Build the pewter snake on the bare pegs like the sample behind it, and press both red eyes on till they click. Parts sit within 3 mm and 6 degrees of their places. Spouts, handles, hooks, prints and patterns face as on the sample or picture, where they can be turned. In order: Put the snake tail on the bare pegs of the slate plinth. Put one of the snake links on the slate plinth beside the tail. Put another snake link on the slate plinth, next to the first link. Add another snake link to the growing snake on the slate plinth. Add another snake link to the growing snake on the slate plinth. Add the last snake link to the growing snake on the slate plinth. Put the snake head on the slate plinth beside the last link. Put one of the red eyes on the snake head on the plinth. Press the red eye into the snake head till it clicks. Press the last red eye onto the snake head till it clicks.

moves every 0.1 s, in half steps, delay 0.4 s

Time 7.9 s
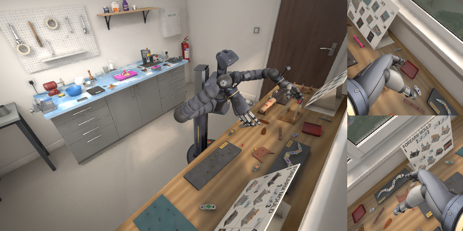C534 R591625424575564516489536407096t515488623i521606624m504606625r487607622l472604602e499640455 L694654503503558418405476480096t515512623i521394624m504394625r487393622l472396602e692651607

hold
Lm500502500
Li498500500m500519499r500511501l500502501
Li496500500m500544485r500542494l502524507
Li495500500m502555462r502563467l506554496
Lm502541456r503550448l507561468
Li498500500m502517469r502523457l505538455
Ll501511465
Lm500501494l500500486
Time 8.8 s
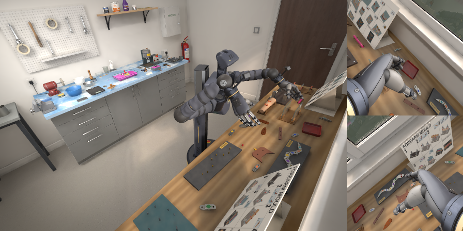C534 R591625424575564516489536407096t515488623i521606624m504606625r487607622l472604602e499640455 L694654503503558418405476480080t515512623i517394624m504439609r488438613l474424609e692651607

Lm500500496r500500498l501500497
Rm500498500 Lr500500498l501500498
Ri498500500m500481499r500489501l500498501 Lr500500498
Ri496500500m500456485r500458494l502476507 Lr500500498
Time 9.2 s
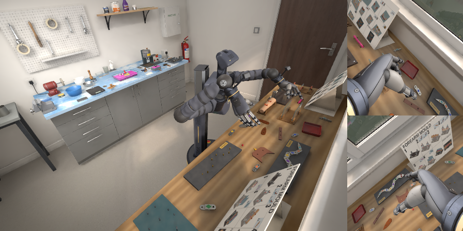C534 R591625424575564516489536407096t515488623i521606624m504606625r487607622l472604602e499640455 L694654503503558418405476480072t515512623i515395624m506456577r490461570l478462563e692651607

Ri495500500m502445462r502437467l506446496 Ll500500499
Rm502459456r503450448l507439468 Lr500500499
Ri498500500m502483469l505462455 Lr500499499l500499499
Rl501489465
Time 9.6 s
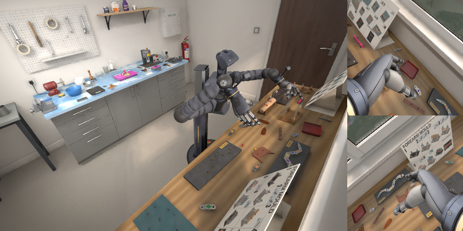C534 R591625424575564516489536407092t515488623i519605624m504583622r487590622l472597606e499640455 L694654503503558418405476480072t515512623i515394624m506456575r490461568l479462561e692651607

Rm500499494l500500486 Lr500499499
Rm500500496r500500495l501500495
R500496500l501501496 L500496500
R500486500r500501497l500501497e500488500 L500488500e500488500
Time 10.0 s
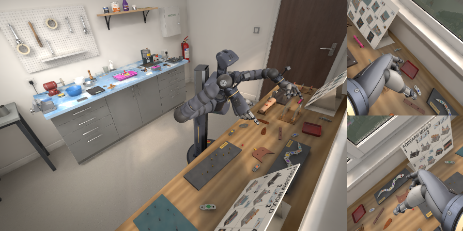C534 R591625424575564516489536407072t515488623i516605624m506544579r490540571l479538566e499640455 L694654503503558418405476480072t515512623i515394624m506456575r490460567l479461560e692651607

R500476500e499474502 L500474500e500474500
R499464502e500466500 L499462502e500464500
R499454502e504460495 L499454502e501460498
R500450500e504456495 L500452500e501456498
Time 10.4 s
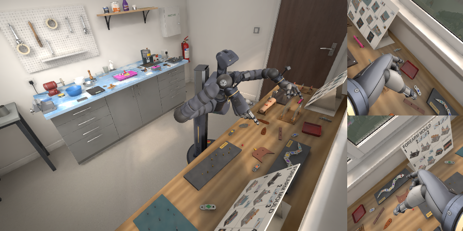C534 R591623424575564516489536407072t515488623i515605624m506544575r490540567l479539560e499639455 L694653502503558418405476480072t515512623i515394624m506456575r490460566l479461560e692649607

R501454498e501454498 L500456500e500454500
R500458500e499456502 L500460500e500456500
R499460502e499460502 L500460500e500460500
R499464502e500464500 L500462500e500464500
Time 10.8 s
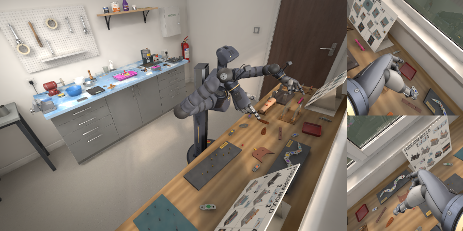C534 R590614424575564516489536407072t515488623i515605624m506544575r490541566l479539560e500630454 L694643503503557418405476480072t515512623i515394624m506456575r490460566l479461560e692640607

R500462500e500462500 L500462500e500462500
R502460501e500460500 L500462500e500460500
R500460500e500460500 L499460502e500460500
R500460500e500460500 L499460502e500460500
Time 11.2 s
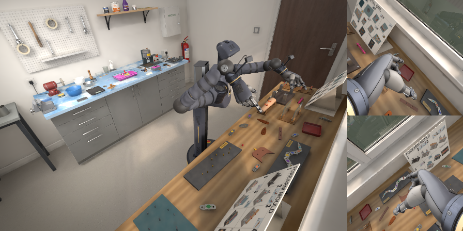C534 R590605424575564516489536407072t515488623i515605624m506544575r490541566l479539560e500621454 L694634502503558418405476480072t515512623i515394624m506456575r490460566l479461560e692631606

R500460500e500460500 L500460500e500460500
R500460500e500460500 L500462500e500462500
R500460500e500460500 L500460500e500460500
R500460500e500460500 L500460500e500460500
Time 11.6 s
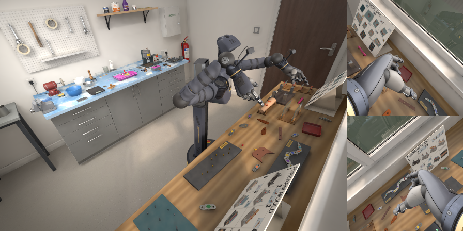C534 R591596424575564516489536407072t515488623i515605624m506544575r490541566l479539560e500612454 L694625503503558418405476480072t515512623i515394624m506456575r490460566l479461560e692622607

R499466502e497464503 L500466500e499464502
R499478502e493472506 L499478502e501472503
R500490500
L500498500
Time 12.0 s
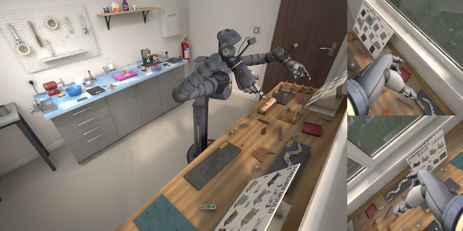C534 R591587424575564516489536407072t515488623i515605624m506544575r490541566l479539560e500603454 L694616502503558418405476480072t515512623i515394624m506456575r490460566l479461560e692613607

hold
hold
hold
hold
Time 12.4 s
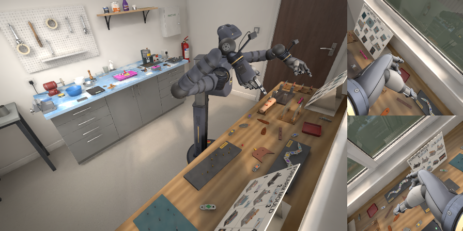C534 R590584424575564516489536407072t515488623i515605624m506544575r490541566l479539560e499600455 L694614503503558418405476480072t515512623i515394624m506456575r490460566l479461560e692610607

L500500500499500502500
L494506498496500509500
L487512495490502520500e501512509
L481518494484504528500e500518515
L474524496481502540500e501526520
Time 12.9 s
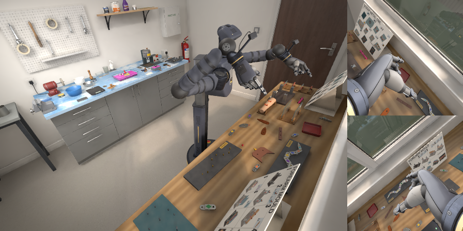C534 R590584424575564516489536407072t515488623i515605624m506544575r490541566l479539560e499600455 L694614503503558418405476480072t515512623i515394624m506456575r490460566l479461560e692610607

L466526494476500553500e500536522
L459524494471500564500e499542530
L456520497469498574500e496544535
L452512500467494586500e493548538
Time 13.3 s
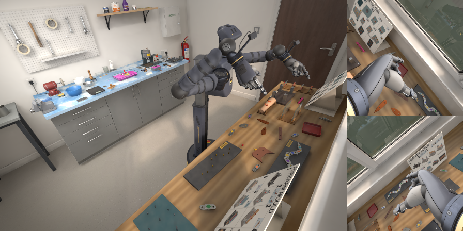C534 R591584424575564516489536407072t515488623i515605624m506544575r490541566l479539560e499600455 L690617501493550413410458484072t515512623i515394624m506456575r490460566l479461560e693614609

L454502507467490597500e488554538
L460490514468488608500e485556546
L471480518468486619500e481556551
L486472524471482629500e476556553
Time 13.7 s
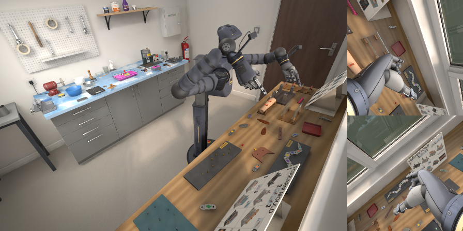C534 R591584424575564516489536407072t515488623i515605624m506544575r490541566l479539560e499600455 L680621499476520405444417497072t515512623i515394624m506456575r490460566l479461560e692624616

L501466533474480636500e471556555
L522464541473480643500e466550562
L543470548476480648500e461546562
L562478554477480651500e458544560
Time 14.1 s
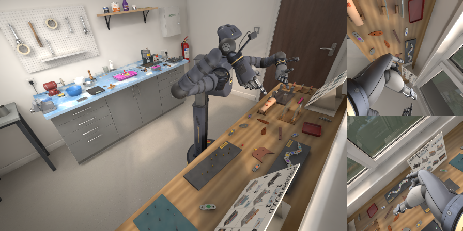C534 R590584424575564516489536407072t515488623i515605624m506544575r490541566l479539560e499600455 L673616502489478403525405519072t515512623i515394624m506456575r490460566l479461560e688636626

L578492558475480650500e456538560
L591510563473480649500
L595528569471480648500
L595546574471478644500
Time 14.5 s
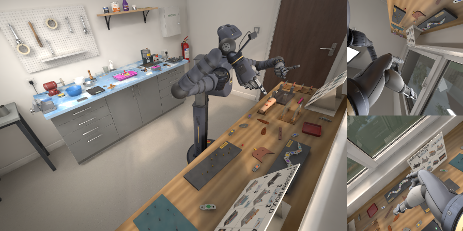C534 R590584424575564516489536407072t515488623i515605624m506544575r490541566l479539560e499599455 L681609512536474410589482541072t515512623i515394624m506456575r490460566l479461560e680645640

L592564577469474637500e456508553
L582578579468470630500e458502550
L568590580469466621500e461494547
L555596581471464611500
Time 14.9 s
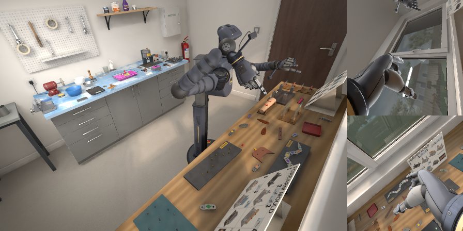C534 R591584424575564516489536407072t515488623i515605624m506544575r490541566l479539560e499600455 L702614527557514419544578545072t515512623i515394624m506456575r490460566l479461560e669650653

L541598580474462600500
L525596575479460589500
L512590570482460579500e480480528
R500500500 L504582564487464568500
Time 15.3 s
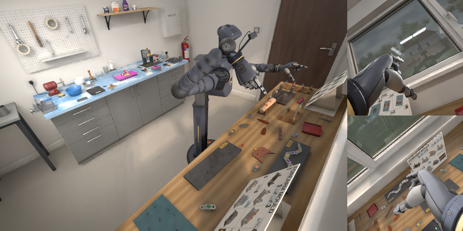C534 R591584424575564516489536407072t515488623i515605624m506544575r490541566l479539560e499600455 L718633545544547423450584523072t515512623i515394624m506456575r490460566l479461560e660650663

L497572555490468556500
L493558547492470544500
L491544537494476534500
L493532527498484525500
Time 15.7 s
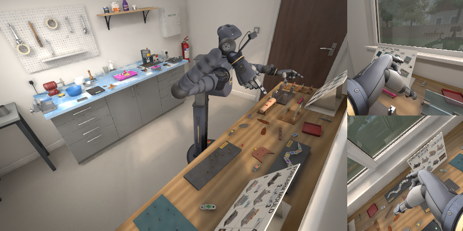C534 R591584424575564516489536407072t515488623i515605624m506544575r490541566l479539560e499600455 L722654561531559425407536490072t515512623i515394624m506456575r490460566l479461560e655646670

L495520517500490515500
L497508507
hold
L500498500500500500500
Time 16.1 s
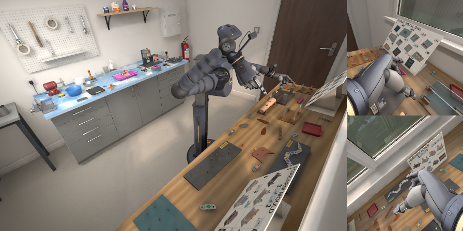C534 R591584424575564516489536407072t515488623i515605624m506544575r490541566l479539560e499600455 L720666571526563427405504469072t515512623i515394624m506456575r490460566l479461560e652645672

hold
Rt500502500i500499500 Lt500498500i500501500
Rt500510501i500491501 L499494491t500490501i500509501
Rt500513501i500488501 L500486478502500501500t500487501i500512501
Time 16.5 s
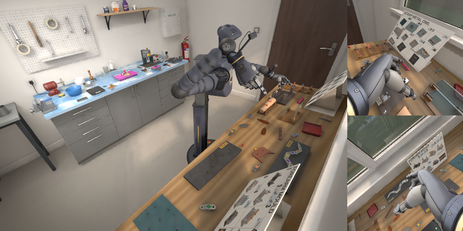C534 R591584424575564516489536407072t515488623i515605624m506544575r490541566l479539560e499600455 L720668572526564428406500466072t515512623i515394624m506456575r490460566l479461560e652644673

Rt500515501i500485501 L505480461506498502500t500485501i500516501
Rt500513500i500486500 L511478442507498503500t500487500i500514500
Rt500513500i500487500 L518480421508498501500t500487500i500513500
Rt500514500i500487500 L525484404510498502500t500486500i500513500
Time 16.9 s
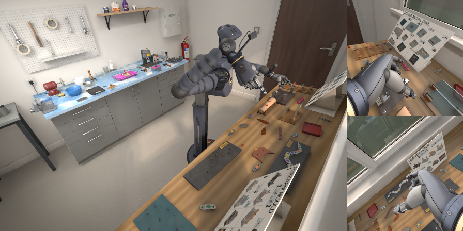C534 R591584424575564516489536407063t515494624i515599625m506544575r490541566l479539560e499600455 L720667571526564428406500466062t515506624i515401625m506456575r490460566l479461560e654647670

Rt500510500i500492500m500500499r500500499 L528492397509498504500t500487500i500513500e564534373
Rt500499500i499500500 L532500396509496504500t500490500i500510500e556518376
Rt500502500i500498500 L535506400511496505500t500493500i500504500e546508378
Rt501509499i501488499 L539512401511496505500t500498500i500502500e536500381
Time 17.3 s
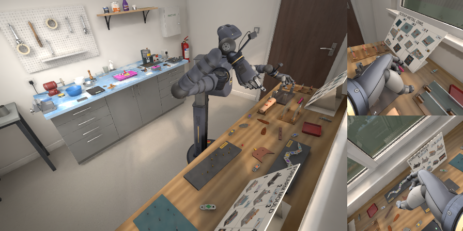C534 R591584424575564516489536407037t515511624i516581625m506544575r490541566l479539560e499600455 L723663557526569432406500465037t515489624i515419625m506456575r490460566l479461560e666659650

Rt499500500i500499500 L542522405514494504500t500501500e529492384
Rt500501500i500501500m500500501 L547528407516492504500t501488497i501514497m500500498r500500498l500500498e521484385
Rt499498500 L551538413517492507500t500498500i500502500m500500499r500500499l500500499e515476390
L554548423516492509500t500501500i499498500m500500501
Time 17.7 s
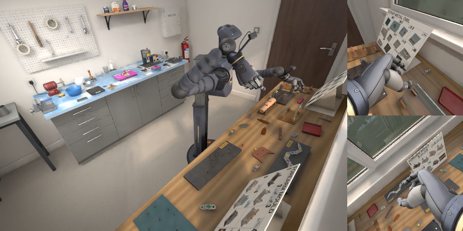C534 R591584424575564516489536407029t515517624i515576625m506544574r490540566l479539560e499600455 L730664534524575438407500463019t515477624i516429625m506456575r490460566l479461560e676661623

Ri499500500 L558560438517492507500i499493501m500500501r500500501
L562570454515492506500
L557568478511492505500
L544562499507494505500
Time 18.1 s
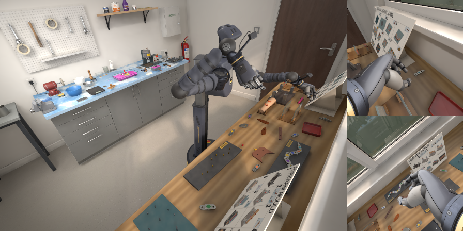C534 R591584424575564516489536407025t515519624i516574625m506544575r490540566l479539560e499600455 L741671514523583450409500458011t515472624i516436624m506456573r490460565l478461559e680656598

L530548510503496503500
L521532513502498501500
L513518510
L507510505
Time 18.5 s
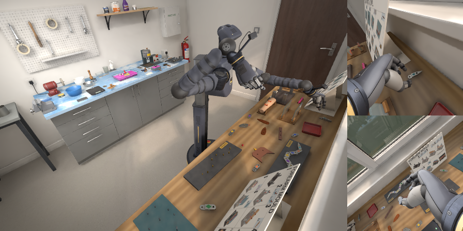C534 R591584424575564516489536407025t515519624i515574625m506544575r490540566l479539560e499600455 L753685506521589460412500453017t515476624i515431625m506456574r490460566l478461559e679651582

hold
hold
hold
hold
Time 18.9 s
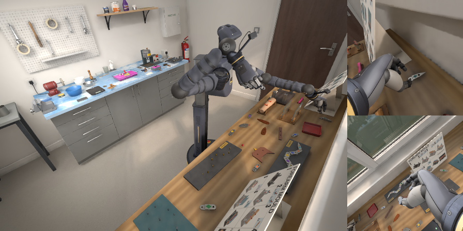C534 R591584424575564516489536407025t515519624i515574625m506544575r490540566l479539560e499600455 L757691508521590462412500452018t515476624i515431625m506456574r490460566l478461559e678651581

hold
L505506493500498500500i500499500
L508514486500496500500t501490498i501509498m500500499r500500499
L508520482500496500500t500499500i500501500m501500500r500499500
L508524480500496500500t501488498i501511498m500500499r500500499
L509522484500496500500t499504501i499497501m500500501r500500501
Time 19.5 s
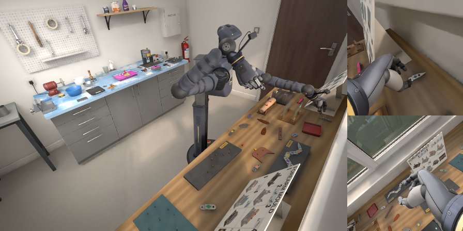C534 R591584424575564516489536407025t515519624i515574625m506544575r490540566l479539560e499600455 L757692508521590461412500452018t515476624i515431625m506456574r490460566l478461559e678651580

L506518492t500491498i501508498m500500499r500500499l501500499e495482474
L503516497t499507501i499494501m500500501r500500501l500500501e499486487
L503510499i499495501l500500501e499490491
L501506498e500494494
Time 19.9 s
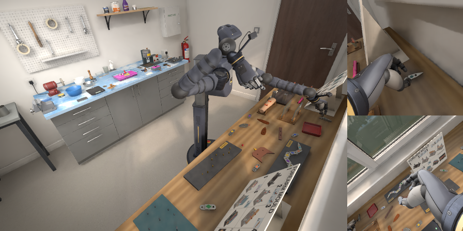C534 R591584424575564516489536407025t515519624i515574625m506544575r490540566l479539560e499600455 L759697503522590462414500449006t516468623i516438624m507456574r490460566l478461559e675647571

L500504500t500503501e502496496
Le501498498
hold
hold
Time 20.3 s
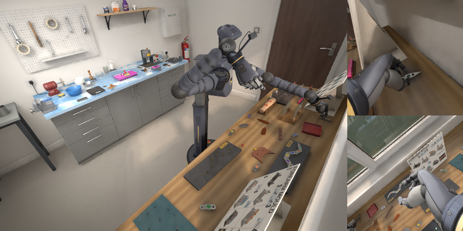C534 R591584424575564516489536407025t515519624i515574625m506544575r490540566l479539560e499600455 L760700503522590462414500449013t515473624i515433625m507456574r490460566l478461560e675645569

hold
L500504500
L500508500
L500508500
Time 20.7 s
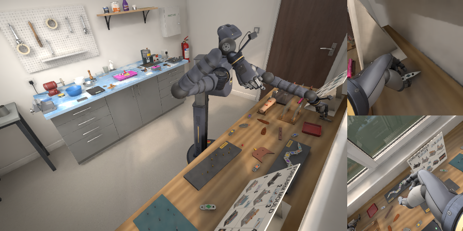C534 R591584424575564516489536407025t515519624i515574625m506544575r490540566l479539560e499599455 L760700503522590462414500449016t515475625i515432625m507456575r490460567l478461560e675644569

L500508500e502494496
L500508500e502492496
L502508501e500496496
L500510500e498498495
L500500500
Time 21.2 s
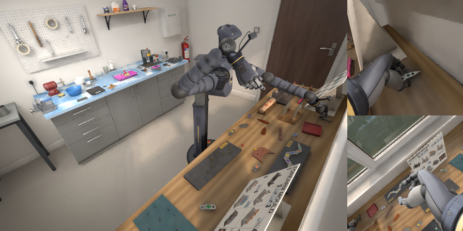C534 R591584424575564516489536407025t515519624i515574625m506544575r490540566l479539560e499599455 L760702503522590462414500449016t515475625i515432625m507456575r490460567l478461560e675644568

hold
hold
hold
hold
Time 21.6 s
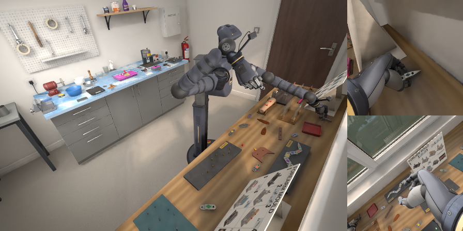C534 R590584424576564516489536407025t515519624i515574625m506544575r490540566l479539560e499600455 L760702503522590462414500449015t516474624i515432625m507456575r490460567l478461560e675643567

hold
Lt500498500
L500498500501500498500t500494500i500504500
L497496501
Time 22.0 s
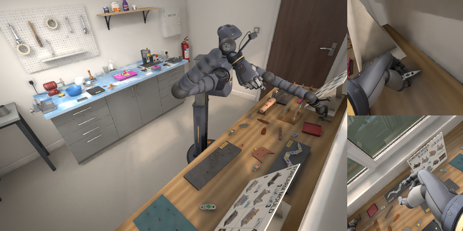C534 R591584424575564516489536407025t515519624i515574625m506544575r490540566l479539560e499600455 L760702502522590462414500449016t515475624i515432625m507456575r490460567l478461560e675643567

Lt500495500i500504500
Lt500495500i500504500
Lt500495500i501504500
Lt500495500i501505500
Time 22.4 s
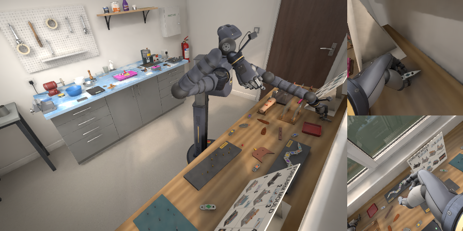C534 R591584424575564516489536407025t515519624i515574625m506544575r490540566l479539560e499600455 L760702502523590463414501449010t515470625i515435625m507456575r490460567l478461560e675644568

Lt500499500i500501500
Lt500494498i500506498m500500499r500500499l501500499
R502500501t500502500i500497500 L502498501t501489496i502511496m500500497r500500497l501500497
R514508497499498502500t501510499i501490499m500500499l500500499 L500488500t501485495i502514495
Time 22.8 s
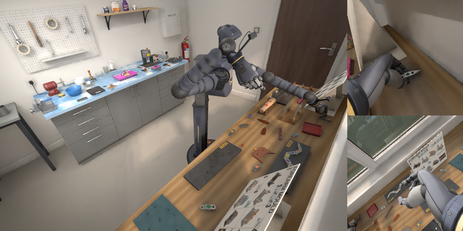C534 R591584424575564516489536407025t515519624i515574625m506544575r490540566l479539560e499600455 L760702502523590463414501449004t515466625i516438626m506456575r490460567l478461560e676644568

R528516496498496506500t500502500i500498500l501500500 L498472499m500500497r500500497l501500497
R543532496495492507500t501513498i501488498m500500499r500500499l500500499 L498454499498502499500m500500497r500500497l501500497e522488531
R559546498494490504500t500497501i500503501m500500501r500500501l500500501 L494436498494504498500m500500497r500500497
R569562505494486500500m500500501r500500501 L484422506491504496500m500500497r500500497l500500498
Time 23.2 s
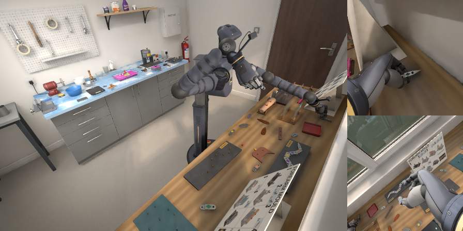C534 R592585424575564516490536407020t515522624i515571625m506544574r490540566l478539559e500599454 L760701502523590463414501449002t515465624i516439625m507456572r490460564l479461557e676644569

R575576512491484496500i499507501 L472414516487504495500m500500497r500500497l500500498
R575582518490486492500 L464414530486504492500
R573584524490486487500 L457420541484506491500m500500497r500499497l500499498e523504596
R572584525492486488500t500499500 L451432551482506492500e518502603
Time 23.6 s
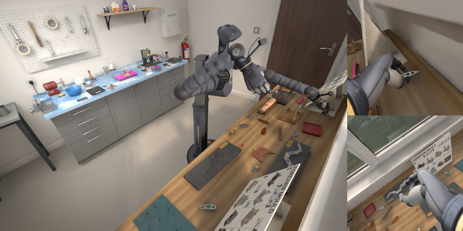C534 R604595423572567520496532405017t515525624i516569626m506544574r490540566l478539560e504600450 L758688502524588459413500451002t515465624i516440625m507456569r490460561l479461554e682642579

R572584525490486492500 L449442561482506492500t502486495m500500497
R572586525490486498500 L450454568482506492500
R570586529490486502500 L452464575482506492500m500499498r499499499l500499499
R569584531490488509500 L457480584482506492500
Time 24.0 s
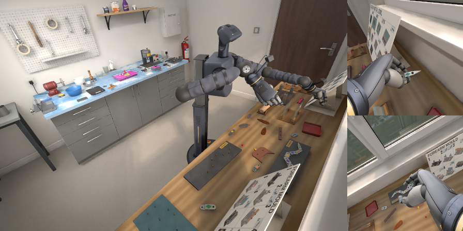C534 R621613428574563524509525404021t515522625i515572626m506544574r490540566l478539560e506602447 L749670510528580448411501454002t515465624i516439625m507456565r490459557l479460552e687643600

R571582532489488517500 L466498592482504492500e471508618
R573582532485486526500 L486522592485504494500r500498499l500499500e463504615
R572582534483486532500 L502540585487504495500e458504602
R574582535481486535500 L514544566488502497500
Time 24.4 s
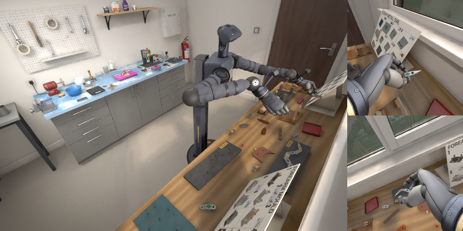C534 R636633434570567527520518404021t515522625i515572626m506544574r490540566l478539560e518606437 L738661527530571436410500457003t515465624i516439625m507455563r490459556l478459551e684646624

R573582537480486537500e647570479 L520540545492502499500
R575582540479486539500e648560494 L519532527
R574580541478486538500e645552510 L513520516498500499500
R572580545479484535500e635544524 L507510509
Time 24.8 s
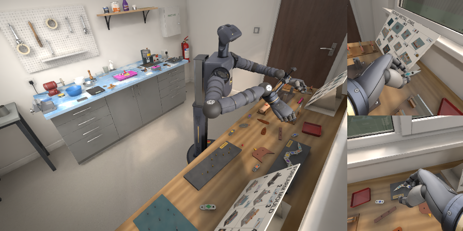C534 R652651442550584524527511404021t515522625i515572626m506544574r490540566l478539560e546621426 L737668544532562428409500459003t515465624i516439625m507455563r490457556l478458551e676647645

R571580547481484531500e624538534 L502504505
R571578547482484527500e614534543
R570576546483486521500e601530548
R559566542488488514500
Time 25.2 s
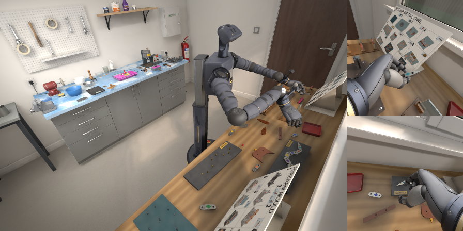C534 R667670450521597514536505407021t515522625i515572626m506544574r490540566l478539560e577633428 L741673548532561427408499460003t515465624i516439625m507455563r490457556l478458551e674647649

R545550534492490510500
R529534523496494505500
R519522517497496501500
R510512508
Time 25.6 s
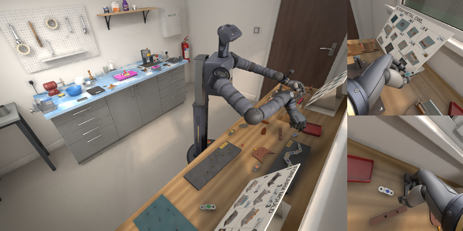C534 R681687460503600503545501411021t515522625i515572626m506544574r490540566l478539560e599639438 L741673549532561427409499460003t515465624i516439625m507455563r490457556l478458551e674647649

R503504503 L500500500
R502500501500500500500
hold
hold
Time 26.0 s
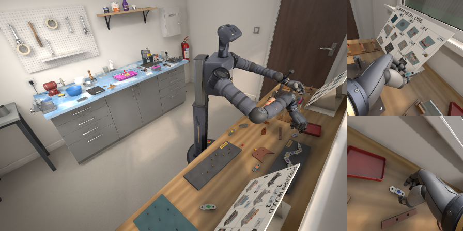C534 R686693464500600500548500412021t515522625i515572626m506544574r490540566l478539560e605642442 L741673549532561427408499460003t515465624i516439625m507455563r490457556l478458551e674648649

hold
R497508497t500504499i500496499l500500499
R498516495t500509498i501492498m500500498r500500498l501500498
R499524493t500504499i500497499m500500499r500500499l501500500
R500526494t500506499i500494499m500500498r500500498l500500499
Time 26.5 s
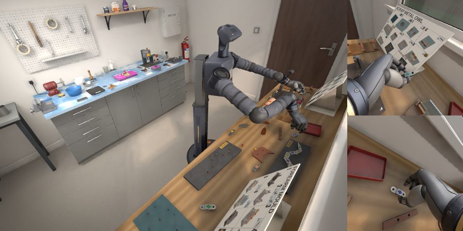C534 R686693464500600500548500412021t515522625i515572626m506544574r490540566l478539560e605642443 L741673549532561427408499460003t515465624i516439625m507455563r490457556l478458551e674648649

R500526496500502500500t500496501i500503501m500500501r500500501l500500501
R499520497i500503501
R500514500
R500510500t500503500i500498500
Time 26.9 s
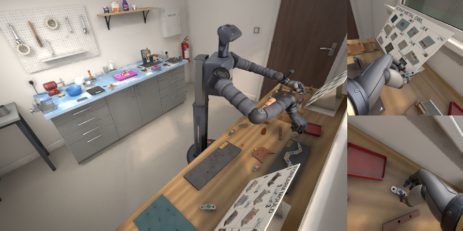C534 R686698462500600500548500412012t515528623i515566624m506544573r490540565l479539559e604644443 L741673549532561427408499460003t515465624i516439625m507455563r490457556l478458551e674648649

R497506501t500505500
R498504499i500497500
Rt500504500i500497500
Rt500504500i500497500
